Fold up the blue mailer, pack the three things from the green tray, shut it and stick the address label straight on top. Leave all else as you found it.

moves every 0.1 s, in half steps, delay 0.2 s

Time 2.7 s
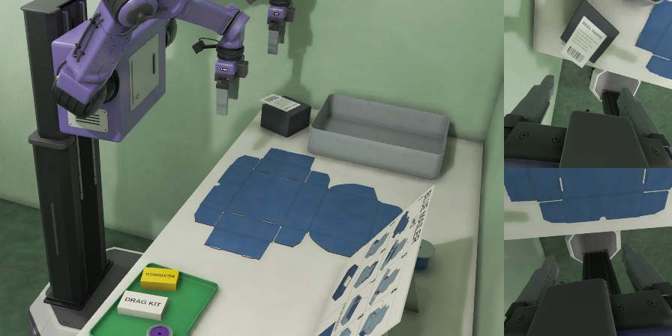C530 R495672624500600500476500403094e444588564 L530660707500600500476500403094e454582679

hold
L500502497
L500510493502506504500
L499526484506512512500e519502504
L497546473509524522500e533504509
L495564459513534530500e548508516
L493582445515544536500e561514518
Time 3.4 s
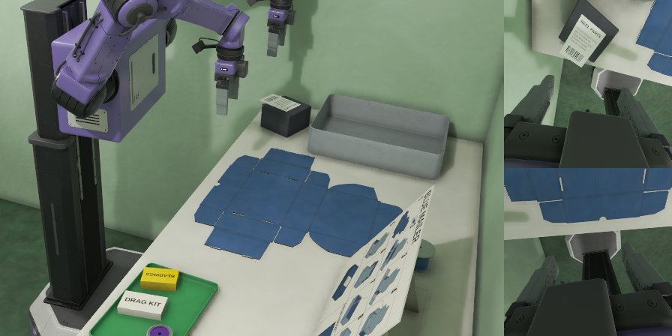C530 R495672624500600500476500403094e444588564 L529664705495600503470501405094e456582679

L491592431517554540500e575518520
L489600417516564542500e584526525
L491604404513574540500e591534528
L492602390509580534500e595542530
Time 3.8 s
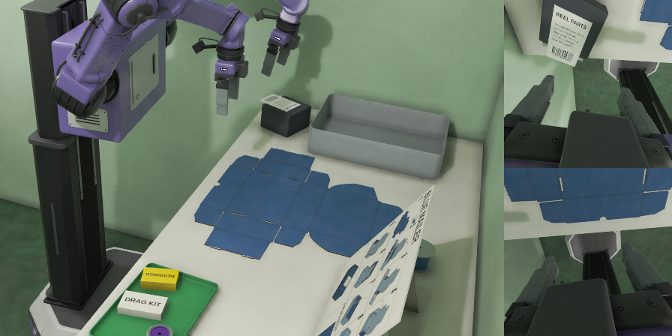C530 R495672624500600500476500403094e444588564 L528676697478597514449501414094e464584681

L494596376503582527500e597550534
L497586363493580520500e594556537
L502572352484576511500e592562541
L510554346476570502500e585566543
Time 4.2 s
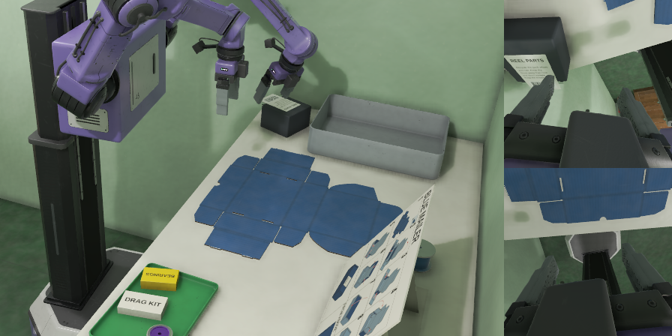C530 R495672624500600500476500403094e444588564 L527694676471590533414491449094e483593687

L518532344469560495500e578570546
L526512350464550488500e568570546
L535494362460538483500e560568547
L542480379460526480500e551564545
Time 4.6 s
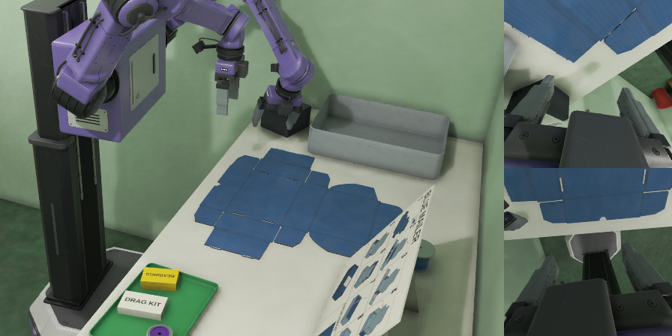C530 R495672624500600500476500403094e444588564 L528701652482594529402486485094e497604693

L546470397463516480500e541560543
L547466420466510482500e533552537
L544468441472504484500e525544531
L537472460480502487500e517532525
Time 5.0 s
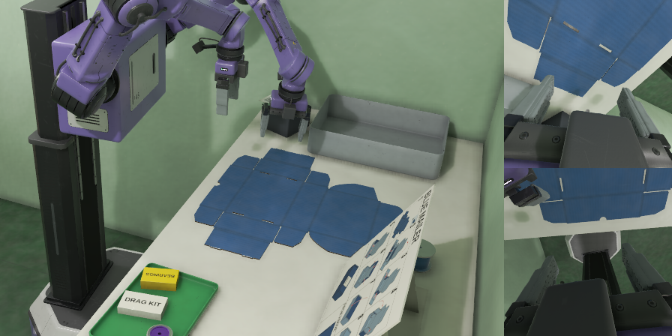C530 R495672624500600500476500403094e444588564 L535697633494599510400494500094e504614699

L525482476486500492500e511522516
Le506512509
hold
hold
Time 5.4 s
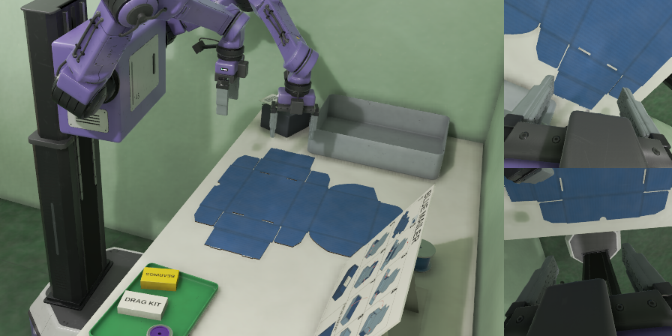C530 R495672624500600500476500403094e444588564 L540694628499600501400499501094e506618702

L500500500
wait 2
B497500496
B486500482
L498498499 B471501464
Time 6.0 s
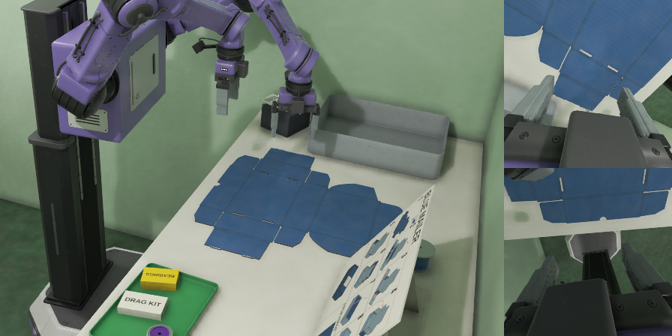C530 R495672624500600500476500403094e444588564 L540694628500600500400500501094e506618702

R491496498 B460502449
L488492496 B459502448
B466501459
B481500478
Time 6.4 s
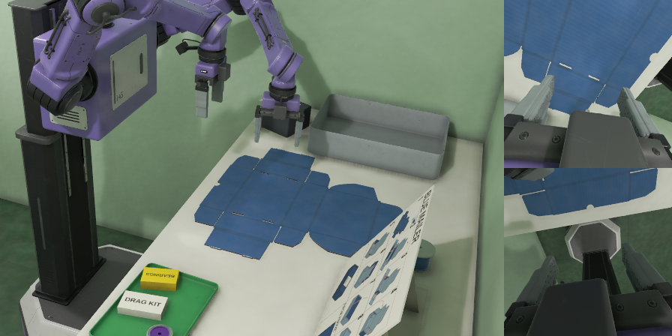C530 R477672617500600500464500407094e419588564 L522693615500600500401500513094e499618693

L512508504
R512504501 L510506503
hold
hold
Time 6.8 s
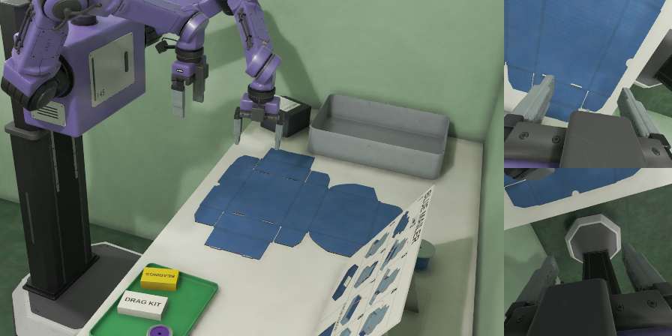C530 R472672616500600500460500408094e411588565 L517694613500600500401500517094e496618691

hold
hold
hold
hold
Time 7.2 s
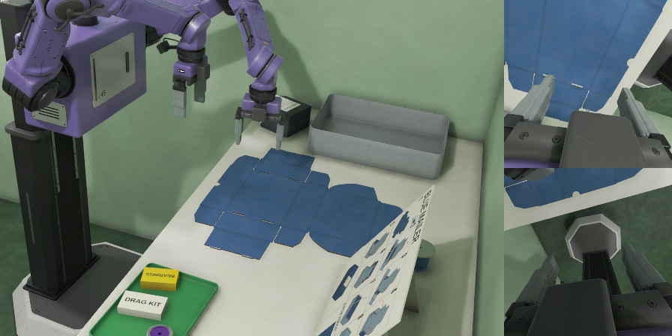C530 R472672616500600500460500408094e412588566 L517693613500600500401500517094e496618691

hold
hold
hold
hold
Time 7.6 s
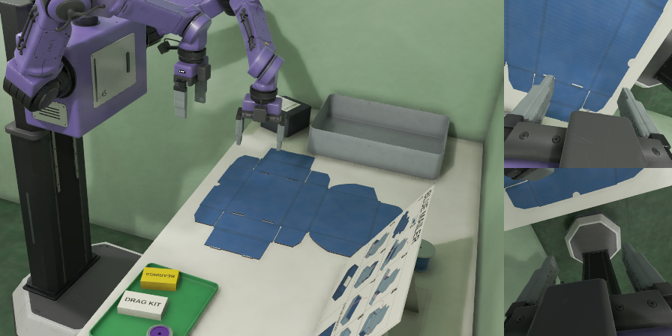C530 R472672616500600500460500408094e412588566 L517693613500600500401500517094e496618691

R491542486498498493460 L529522481500500500476
R479582472495496486460 L557546463
R468618459493494482477e497504490 L584566447
R467628453494494481500e504502498 L593572442
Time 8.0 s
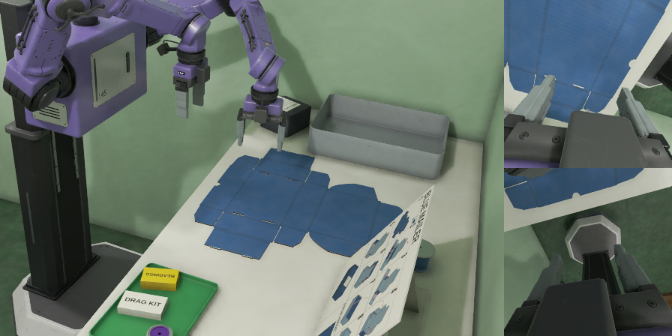C530 R471675616502600499460500408058e412588565 L519695612500600500401500517076e496619691

R466632452493494480500e512500514 L595574439498498499500
R466632455493494480500e520494540 L590568442
R465630457493494480500e530492574 L564550460
R467622458493494480500e535490613
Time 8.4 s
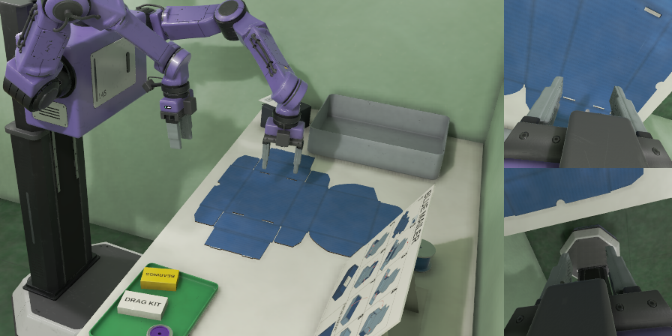C530 R466696608512599495463500407050e412588565 L533706602499600501401499517070e497631677

R473588470e528492600 L513510492
Re516496566
hold
hold
